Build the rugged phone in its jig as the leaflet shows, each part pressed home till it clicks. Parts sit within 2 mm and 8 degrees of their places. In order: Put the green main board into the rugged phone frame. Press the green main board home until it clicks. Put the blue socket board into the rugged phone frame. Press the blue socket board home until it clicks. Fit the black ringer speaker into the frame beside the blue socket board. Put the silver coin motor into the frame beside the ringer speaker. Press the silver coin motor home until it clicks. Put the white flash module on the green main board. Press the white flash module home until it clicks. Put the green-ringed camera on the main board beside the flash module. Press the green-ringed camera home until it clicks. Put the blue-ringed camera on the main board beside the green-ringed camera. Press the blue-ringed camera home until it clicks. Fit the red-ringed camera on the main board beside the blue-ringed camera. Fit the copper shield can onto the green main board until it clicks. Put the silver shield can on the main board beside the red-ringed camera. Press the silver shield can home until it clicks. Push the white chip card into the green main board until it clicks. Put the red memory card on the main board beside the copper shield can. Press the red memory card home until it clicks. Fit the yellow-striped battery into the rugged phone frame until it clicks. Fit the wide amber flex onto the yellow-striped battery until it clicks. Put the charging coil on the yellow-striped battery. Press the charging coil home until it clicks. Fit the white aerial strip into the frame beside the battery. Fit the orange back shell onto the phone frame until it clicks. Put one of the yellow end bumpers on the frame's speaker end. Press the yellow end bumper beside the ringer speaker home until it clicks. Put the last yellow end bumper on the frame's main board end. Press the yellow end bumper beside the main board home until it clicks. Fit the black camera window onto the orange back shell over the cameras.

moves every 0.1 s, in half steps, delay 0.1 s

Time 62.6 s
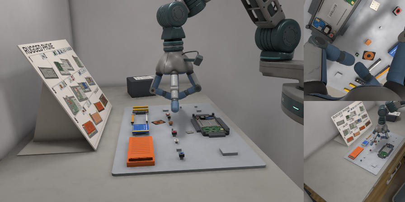C514 R518558458502600497400502503006t500488627i624500638m500512628r376500638e576459485

R476512527504462504500
R488508516503480503500
R495504503
hold
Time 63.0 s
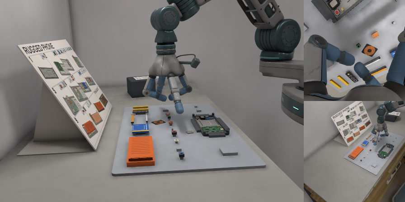C514 R513560464501600500402500479006t500488627i624500638m500512628r376500638e573461486

hold
R502512494
R504526490
R503532484501502501500
